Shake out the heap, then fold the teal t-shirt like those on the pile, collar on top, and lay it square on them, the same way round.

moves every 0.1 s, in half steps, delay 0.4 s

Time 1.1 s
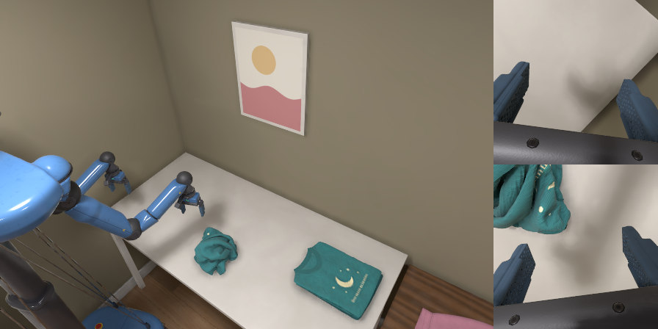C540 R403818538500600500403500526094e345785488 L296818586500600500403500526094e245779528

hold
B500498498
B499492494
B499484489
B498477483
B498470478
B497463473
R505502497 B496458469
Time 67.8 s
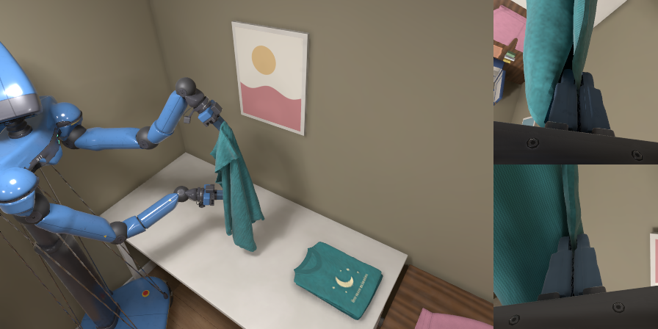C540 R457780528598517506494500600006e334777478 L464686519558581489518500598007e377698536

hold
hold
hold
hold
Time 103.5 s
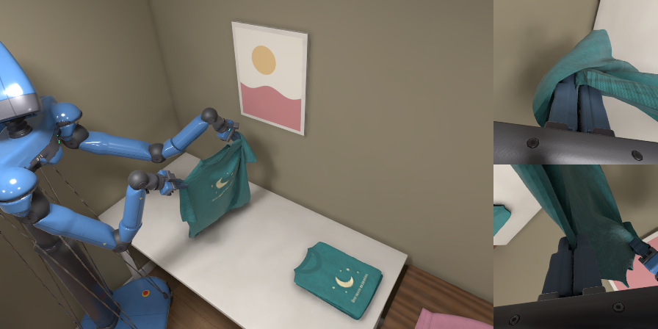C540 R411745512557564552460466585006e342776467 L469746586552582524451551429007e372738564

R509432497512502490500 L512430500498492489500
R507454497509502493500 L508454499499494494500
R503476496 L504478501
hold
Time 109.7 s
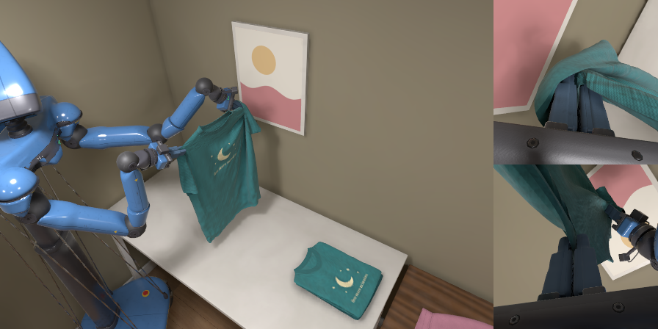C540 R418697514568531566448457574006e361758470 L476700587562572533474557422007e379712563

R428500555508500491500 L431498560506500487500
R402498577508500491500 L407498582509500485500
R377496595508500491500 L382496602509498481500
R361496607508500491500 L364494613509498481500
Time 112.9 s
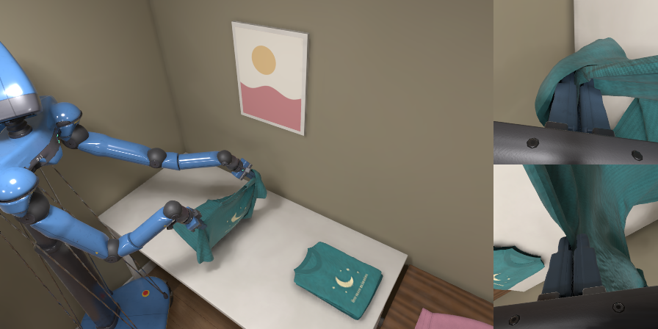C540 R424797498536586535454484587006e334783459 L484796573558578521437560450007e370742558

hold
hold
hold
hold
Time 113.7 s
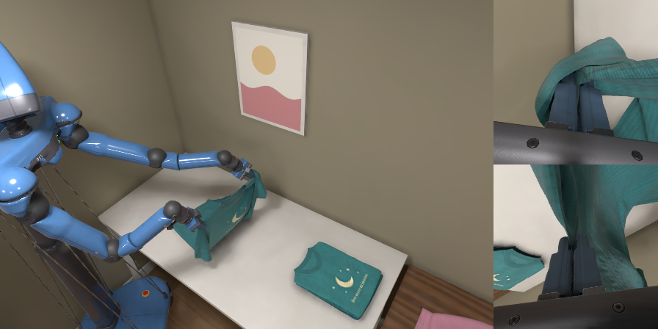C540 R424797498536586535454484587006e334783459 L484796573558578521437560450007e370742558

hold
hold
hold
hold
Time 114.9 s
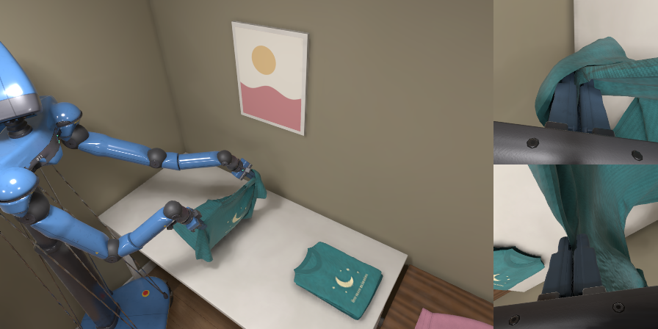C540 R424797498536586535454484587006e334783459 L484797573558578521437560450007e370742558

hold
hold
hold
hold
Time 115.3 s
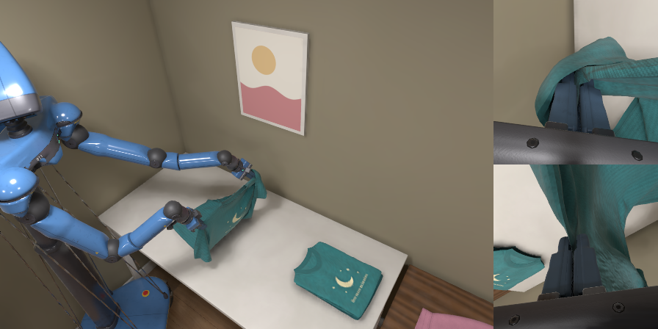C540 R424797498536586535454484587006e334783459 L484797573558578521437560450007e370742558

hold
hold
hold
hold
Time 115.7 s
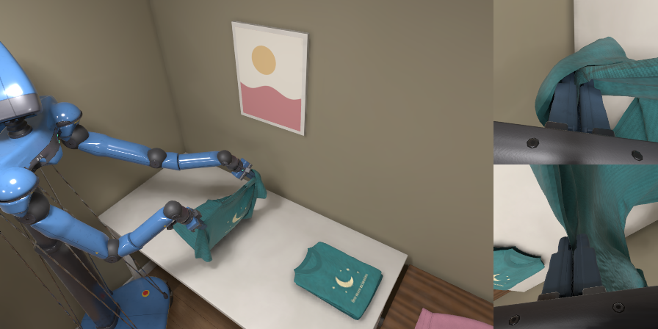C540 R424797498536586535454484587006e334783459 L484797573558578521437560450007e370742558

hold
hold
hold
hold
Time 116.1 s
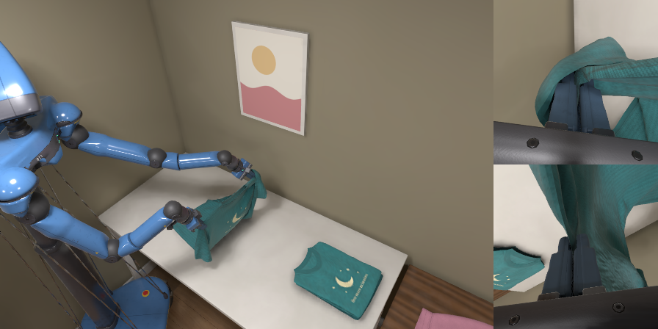C540 R424797498536586535454484587006e334783459 L484797573558578521437560450007e370742558

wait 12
R498498500 L498498502 B501499500
R496498501 L497498504
R494500501 L495500503 B502498500
R493500503 L493500505 B503497500
R491498505 L493500507 B504497500
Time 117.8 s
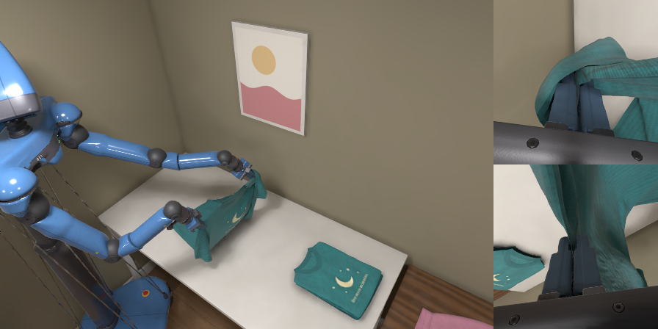C540 R424797498536586535454484587006e334783459 L484797573558578521437560450007e370742558

R491498505 L493498505 B504497500
R491500507 L491500507 B504496500
R489500508 L488500510 B505495500
R485498508 L488498510 B506495500
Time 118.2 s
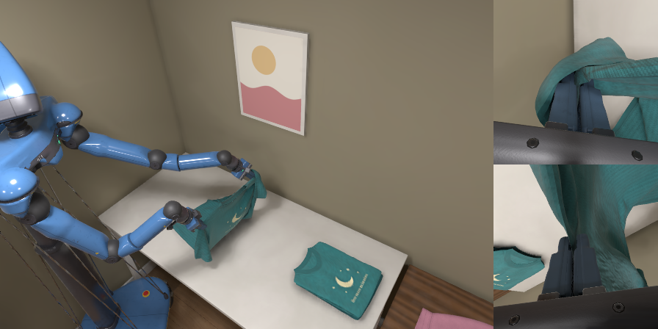C540 R424797498536586535454484587006e334783458 L484796573558578521437560450007e370745558

R485498508 L486500510 B507495500
R486500510 L486500510 B507494500
R484498512 L486500512 B508494500
R482498513 L483498515 B508493500
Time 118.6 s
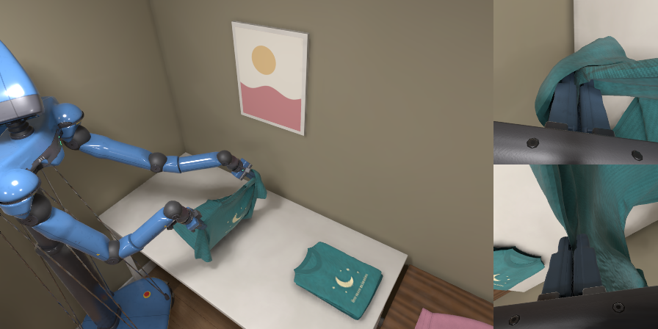C540 R424797498536587535454484587006e335784457 L484797573558578521437560450007e370749557

R480500513 L481498515 B509493500
R480500513 L479500515 B509492500
R480498513 L479500515 B510492500
R477498514 L479500517 B510492500
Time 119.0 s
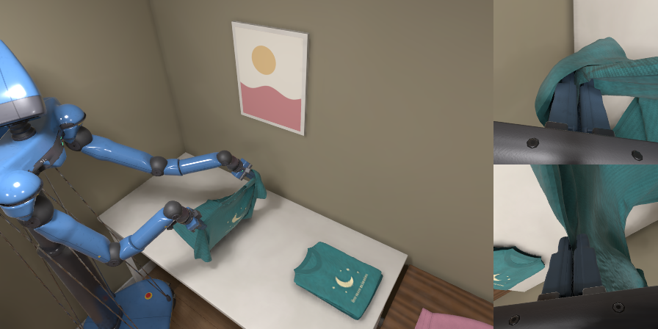C540 R424797497536586535454484587006e336785455 L484796573558578521437560450007e370753556

R477498516 L479500517 B511491500
R477500516 L479500519 B511491500
R475500518 L476500520 B511491500
R475498518 L475498518 B511491499
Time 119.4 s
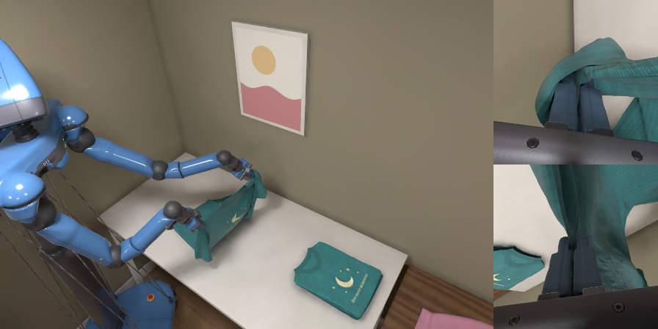C540 R424797497536586535454484587006e337786453 L484796573558578521437560450007e370758554

R473498518 L474498520 B512490500
R473498518 L474500520 B513489500
R475498518 L474500520 B513489500
R475500518 L474500520 B513489500
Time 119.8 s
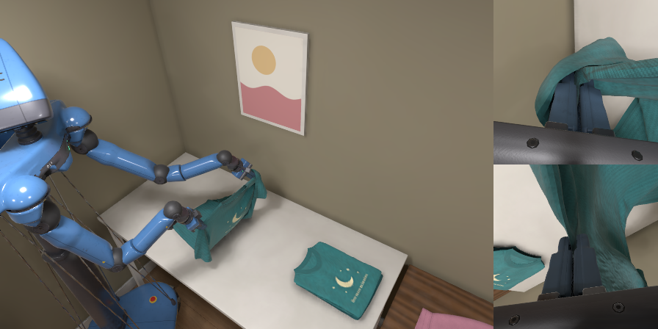C540 R424797498536586535454484587006e339787450 L484796573558578521437560450007e371763552

R473500518 L474500520 B513490500
R470498519 L472500522 B513489500
R472498522 L472498524 B513489500
R472498522 L472498522 B513489500
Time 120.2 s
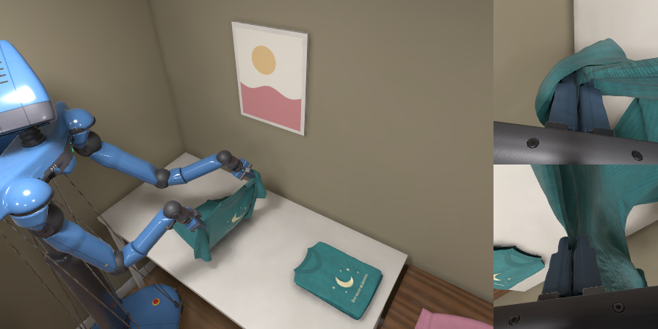C540 R424797497536586535454484587006e342788446 L484796573559578521437560450007e373767549

R472500520 L474498522 B513490500
R473500518 L474500522 B513489500
R470498519 L472502522 B513489500
R472498520 L472500520 B513489500
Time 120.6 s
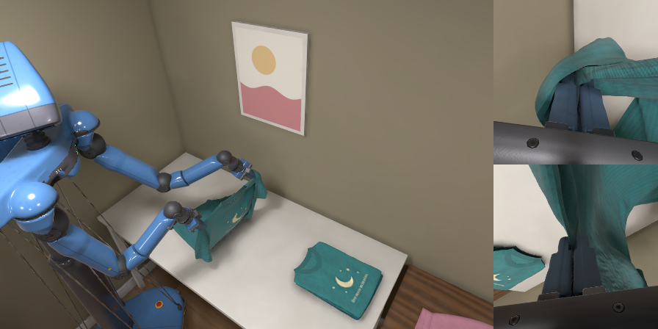C540 R424797497536587535454484587006e344789442 L484796573558578521437560450007e374771546

R472498520 L472498520 B513489500
R472500520 L474498522 B513489500
R473500518 L474500520 B513490500
R473498518 L474500520 B512490499
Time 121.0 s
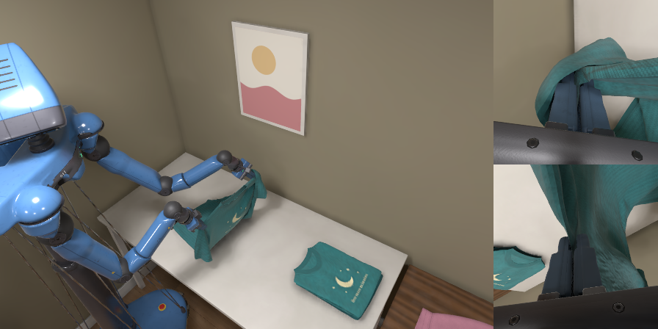C540 R424797497536586535454484587006e347790438 L484796573558578521437560450007e376775543

R475498518 L476500520 B512490499
R475500518 L476500520 B512490500
R475498516 L477498518 B512491501
R477498516 L477500518 B511491500
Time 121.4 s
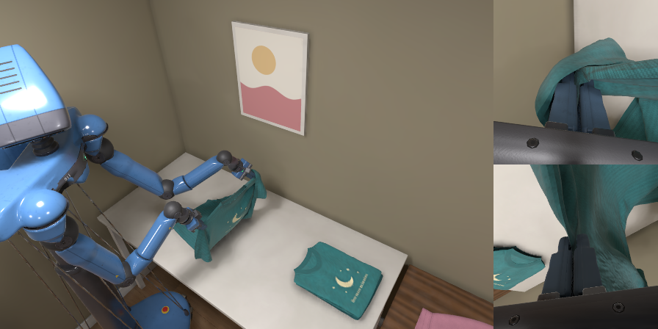C540 R424797497536586535454484587006e351790434 L484796573558578521437560450007e377777540

R477500516 L479500519 B510491500
R477500516 L479500517 B510492500
R477498514 L479498515 B510492500
R480498513 L479498515 B510492500
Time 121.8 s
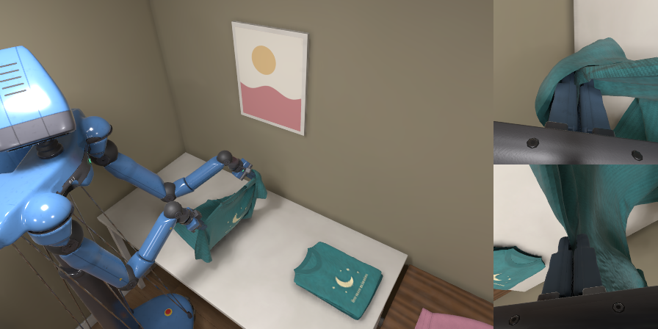C540 R424797497536586535454484587006e354790431 L485796573558578521437560450007e379779537

R482498513 L481500515 B509492500
R482498511 L484500514 B508493500
R484498512 L486498514 B508494500
R484498510 L486498512 B507494500
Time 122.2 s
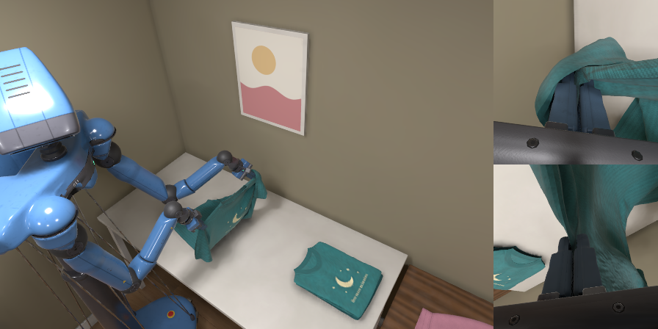C540 R424797497536586535454484587006e357791428 L485796573558578521437560450007e381781535

R484500510 L486500512 B506495500
R486500510 L486500510 B506495500
R487498508 L489498508 B506496500
R489498506 L493500507 B505496500
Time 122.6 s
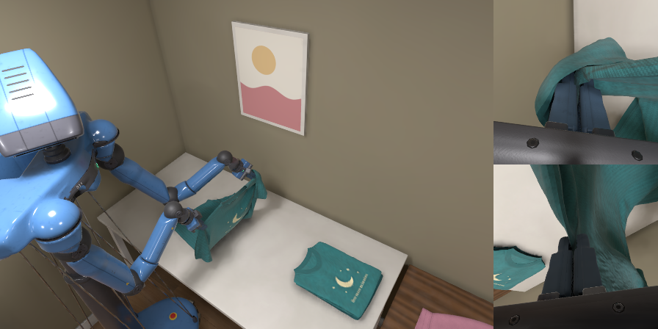C540 R424797497536586535454484587006e360791426 L485796573558578521437560450007e382782532

R491500505 L493500507 B504497500
R493500505 L493498507 B503497500
R493498503 L495498505 B502498500
R494498501 L495500503 B502498500
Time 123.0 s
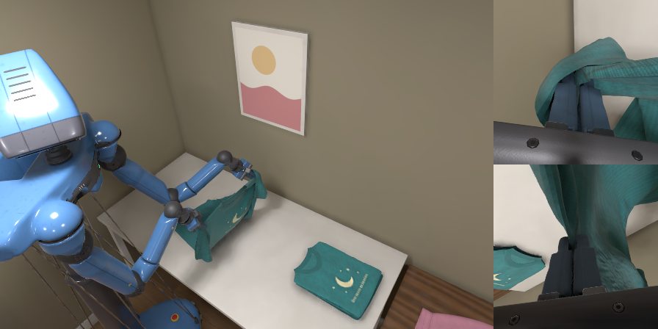C540 R424797497536586535454484587006e362791424 L484796573558578521437560450007e383783531

R496498501
L498500502
hold
R498498500
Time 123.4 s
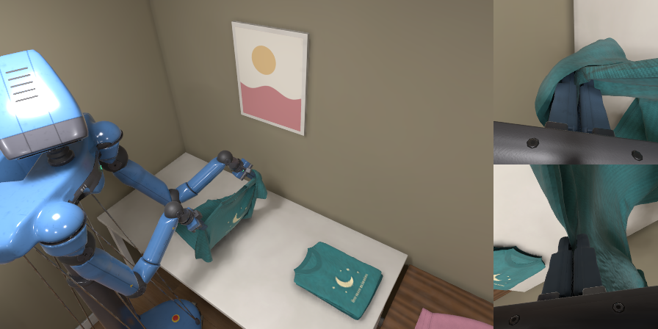C540 R424797497536587535454484587006e363791423 L485796573558578521437560450007e384783530

hold
hold
hold
hold
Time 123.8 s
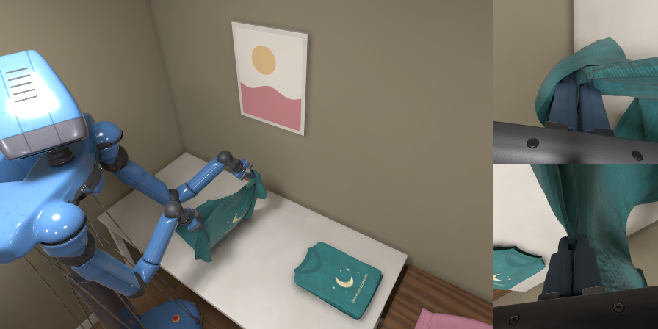C540 R424797497536587535454484587006e363791423 L485797572558578521437560450007e384783530

L500498500
hold
hold
hold
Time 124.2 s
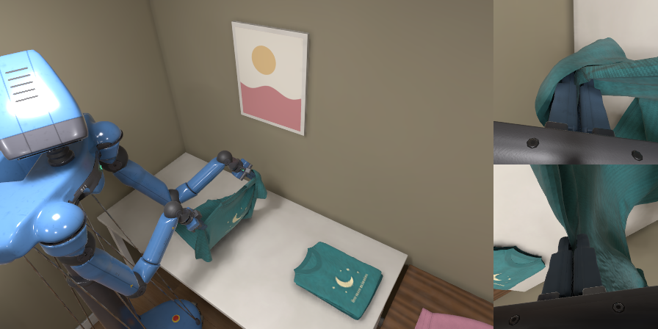C540 R424797497536586535454484587006e363791423 L484797573558578521437560450007e384783530

hold
L500500500
hold
hold
hold
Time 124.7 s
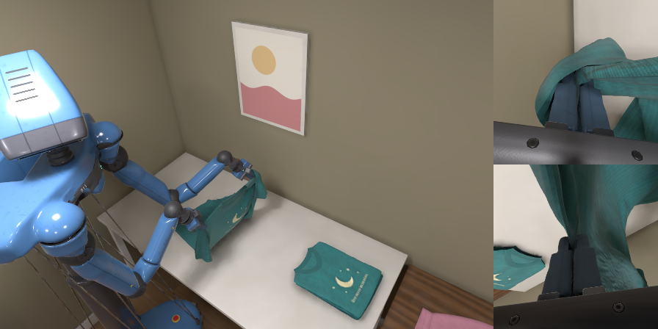C540 R424797497536586535454484587006e363791423 L484796572558578521437560450007e384783530

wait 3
R507508495 L507508493500502500500
R514518488 L517518485500502502500
R524532476500498502500 L529532474501504504500
R533544469501496504500 L540542466501504506500
R540552464501498504500 L547550459501506506500
R545556461501498504500 L550554456501506506500
R545556461499496504500 L550556456501506506500
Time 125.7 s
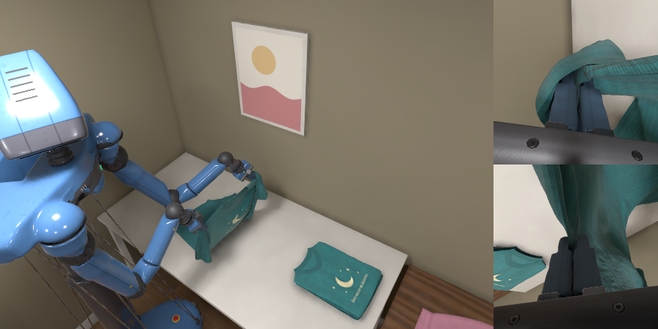C540 R426799496536587535454484587006e363791422 L486799571558579520436559451007e385783529

R543554462 L550554458501506506500
R540552464502498502500 L545552461501506506500
R538548468501498504500 L541546462501506504500
R529538474 L531534471500506502500
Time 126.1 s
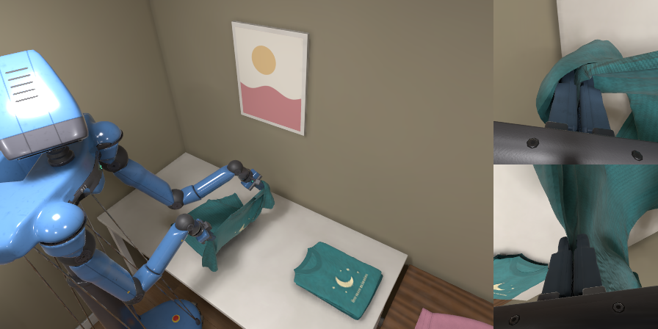C540 R434810489532587536453482586006e363792417 L496810563554582519431556454007e390781527

R519524483 L519522481500504502500
R508510491 L508510491
R501502496
R498500500500498500500
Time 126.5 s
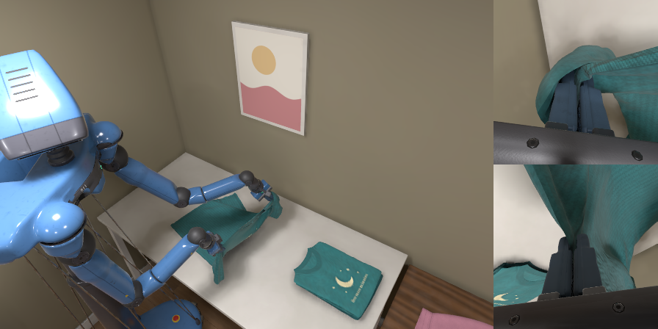C540 R443821481529588537451480585006e364792415 L506821554551584517427553457007e398776525

hold
L500500500
R500498498
hold
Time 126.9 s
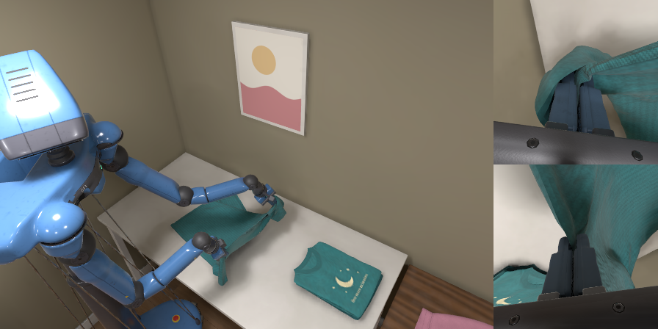C540 R446825479529588537451480585006e364792414 L509824551551585516426552459007e401774524

R500498498
R500498498
hold
hold
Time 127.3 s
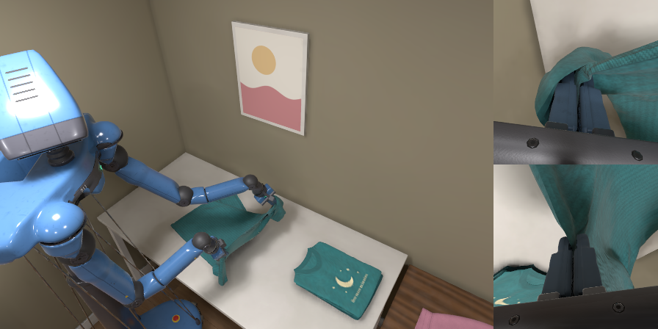C540 R446825479529588537451480585006e364792414 L509824551551585516426552459007e401774524

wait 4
L500498500
R498496500
Re502510500 Le502508500
Re504516503 Le502516500
Re506520503 Le502520500
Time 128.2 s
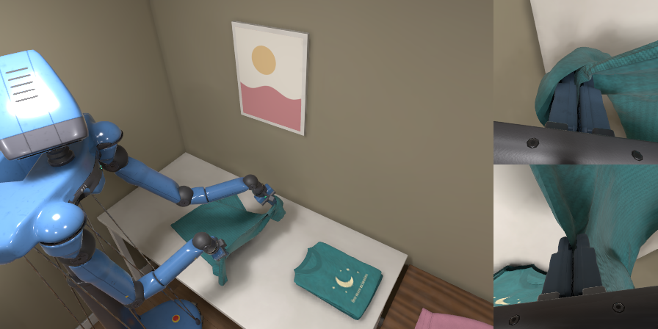C540 R446825479528588537451480585006e365792414 L509824551551585516426552459007e401774524

Re506522503 Le502520500
Re507524505 Le504524501
Re509528506 L500496500e504528501
R500498498e509532506 Le504530501
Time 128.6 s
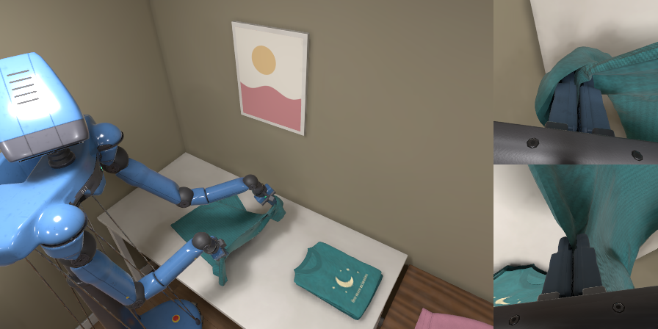C540 R446824479529588537451480585006e365794414 L509824551551585516426552459007e401776524

Re511534508 Le506532501
Re513536508 Le506534501
Re514536511 Le508534501
Re514536511 Le508534501
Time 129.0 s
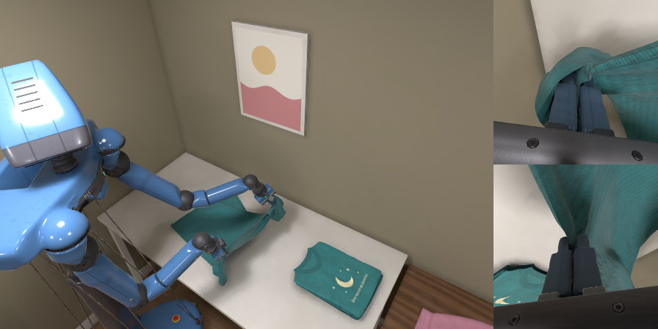C540 R446824479529588537451480585006e366799415 L509824551551585516426552459007e401781524

Re516536511 Le510532502
Re516536511 Le510532502
Re516534511 Le510532502
Re518534511 Le510530502
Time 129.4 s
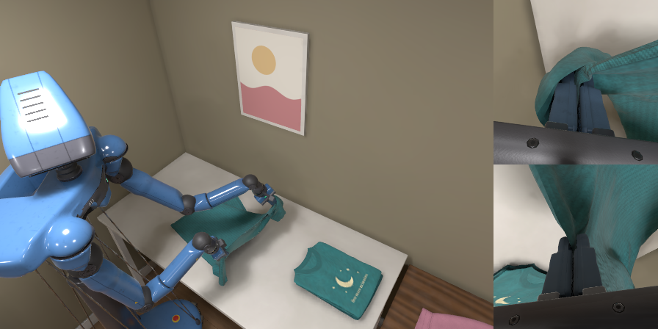C540 R446824479529588537451480585006e369807417 L509824551551585516426552459007e402789524

Re518532513 Le512530502
Re518532513 Le512530502
Re520532513 Le512530502
Re520532513 L500500502e514528502
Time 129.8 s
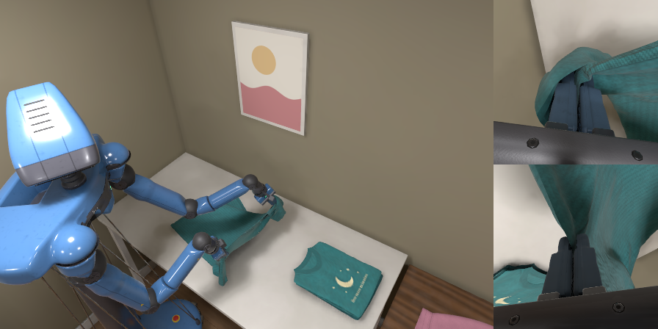C540 R446824479529588537451480585006e372814419 L509824551551585516426552459007e404796525

Re522530514 Le514528502
Re520528513 Le512524502
R500500500e516522511 L500500500e510520502
Re511516508 Le508514501
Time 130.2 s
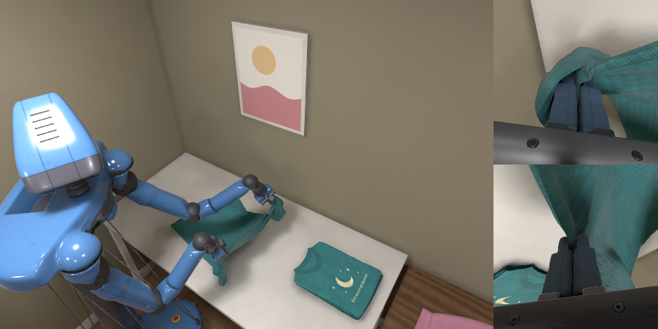C540 R446824479529588537451480585006e377822422 L509824551551585516426552459007e406803525

R498500500e509512506 Le506510501
Re505510505
L500502500
hold
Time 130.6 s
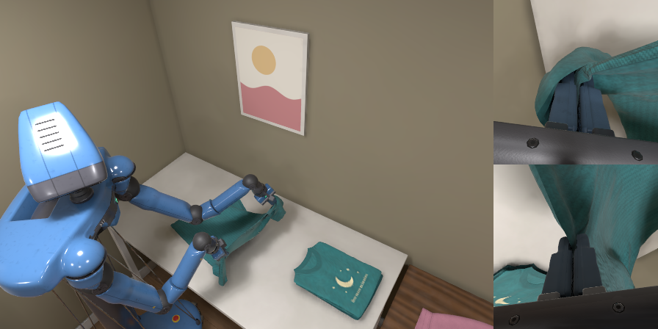C540 R446824479529588537450480585006e381827425 L509824551551585516426552459007e408809526

L500500500
hold
hold
hold
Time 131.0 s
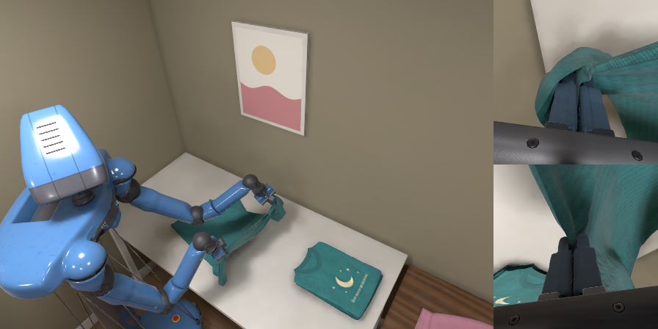C540 R446824479528588537450480585006e382829426 L509824551551585516426552459007e409811526

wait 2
R507500505 L507500507498496498500
R518500515 L515500517497494495500
R528500525498502502500 L526498527495490493500
R537500533 L535498534493486491500
R543500535 L539500537492484489500
R543500535500500500500 L541498535490482488500
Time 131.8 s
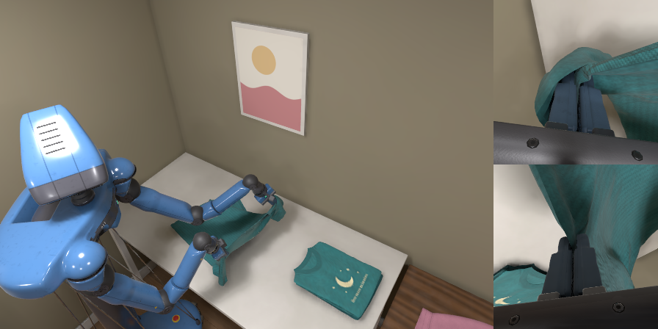C540 R446824479528588537451480585006e383829426 L509824551551585516426552458007e410810526

R539500531498500502500 L539498531490482486500
R537500524 L538496527492482487500
R533500520498500502500 L535498522492482487500
R528506515498500502500 L531500519492482487500
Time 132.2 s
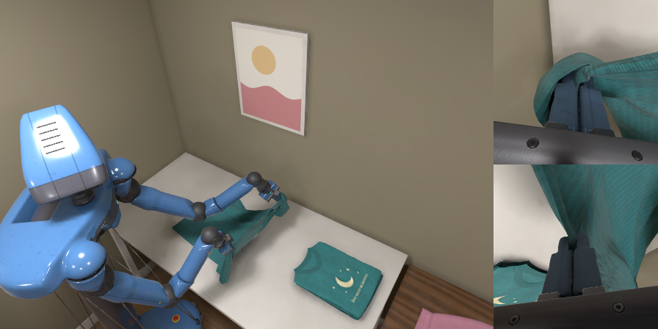C540 R455825486528589536452481585006e388825431 L516824558555582517434554448007e413806530

R525520510495500503500 L530518515492486487500
R521536506493500505500 L529536509494490487500
R518546503491500507500 L528554505496494487500
R516550503493500505500 L524560502498494489500
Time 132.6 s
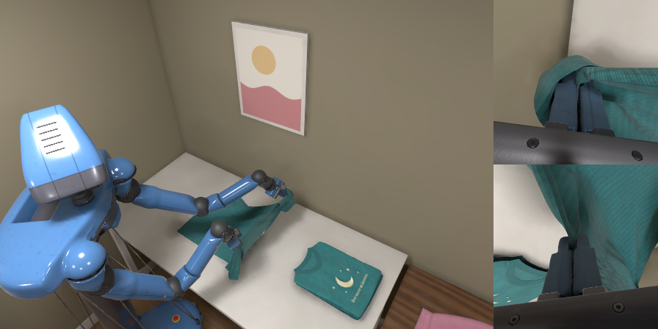C540 R463825492526590534452481586006e395820435 L525824564560578519447556436007e416801532

R510542500495500503500 L518550501497496491500
R505530497496500501500 L511534498499498494500
R499514496498500502500 L504516499498498498500
hold
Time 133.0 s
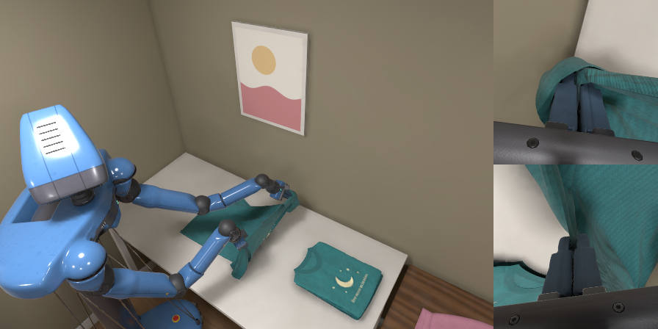C540 R468832493523593530452484587006e397817437 L531831567565573520458557429007e417800533

L500496502
hold
R500500500
hold
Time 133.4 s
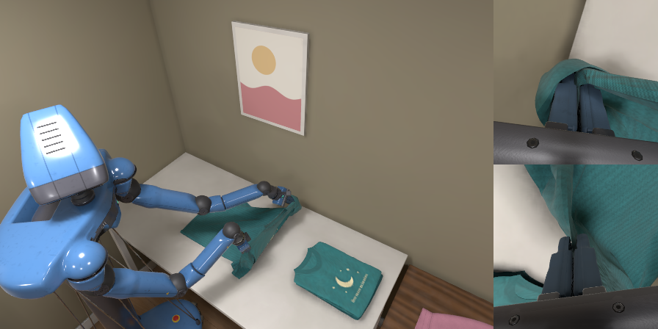C540 R470839493521594527453485587006e397817437 L534840566568571520462557428007e418799532

hold
hold
hold
hold
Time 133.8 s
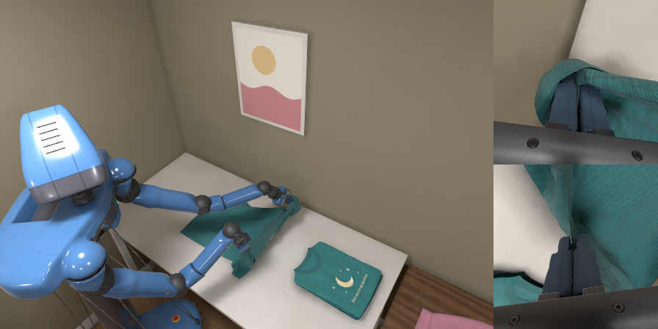C540 R470839493521594527453485587006e397817437 L534840567568571520461557427007e418799533

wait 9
R499506494500498500500 L501506492502502500500
R500514488498498502500 L501516484506506501500
R499524480497496504500 L501528472510512504500
R500530474497494506500 L500538462511516506500
R501536468497492506500 L501544456513520506500
R500538465497492506500 L501544456513520506500
R500540464497492506500 L499542457513520508500
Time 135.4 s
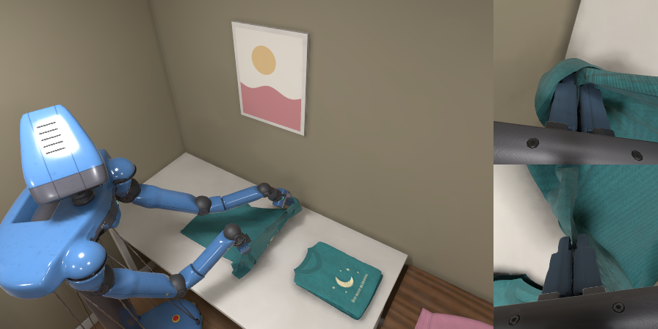C540 R470841492520594526452486586006e397818436 L534842564568571520459559430007e418799532

R500538464497492508500 L499536457515522509500
R500536464495492507500 L500532462515522507500
R500536462495492505500 L500532464515522507500
R498534461497490508500 L500528465515522507500
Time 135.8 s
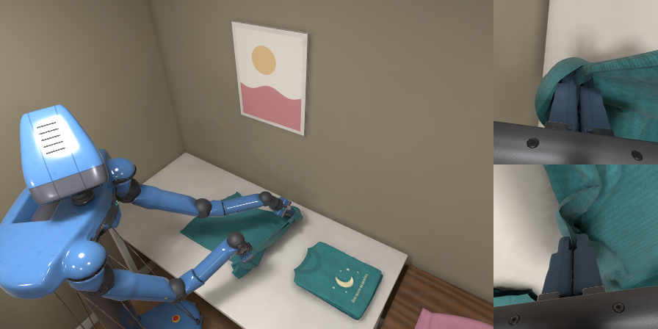C540 R470850485514596525447485584006e397820432 L535852555567573517446562443007e418800528

R496534461498488510500 L499526467515520505500
R497532459500488510500 L499524467515520505500
R497530459500488510500 L499522469515522507500
R496528461498488510500 L498518473513520506500
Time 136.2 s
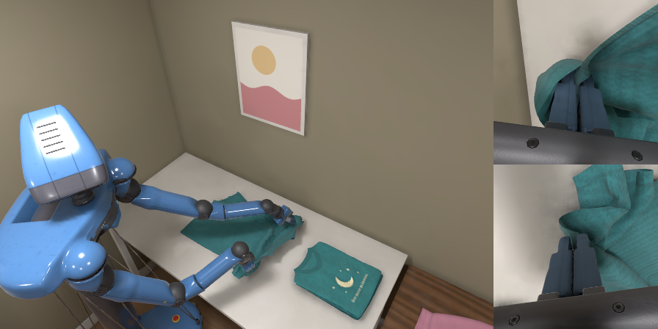C540 R470857478508597523443485581006e397821429 L535859547565574514436564459007e419799525

R496524465498488510500 L498516477513518504500
R497518471499492508500 L499510484510514504500
R497510481499494504500 L500506490506508503500
R498504489500496502500 L499502496504504501500
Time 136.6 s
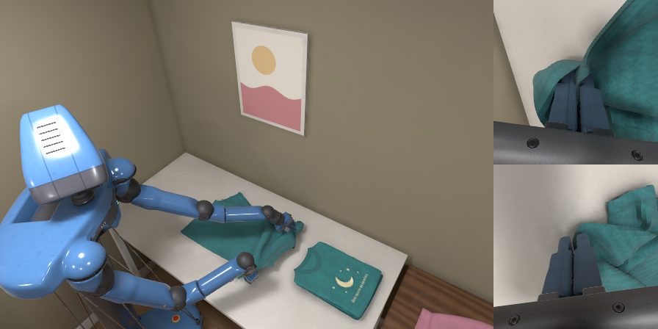C540 R469865468497597523437481575006e398821425 L535865540564576513427565480007e421798522

hold
hold
hold
hold
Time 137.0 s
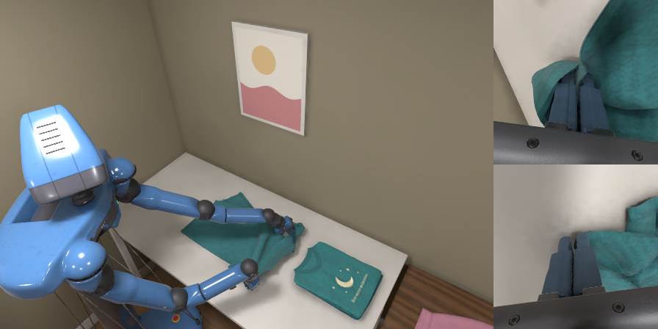C540 R469869462491597522433478571006e399821422 L534867536563577512424564490007e422796521

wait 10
R500500500500500500534 L500500500500500500533
hold
hold
hold
hold
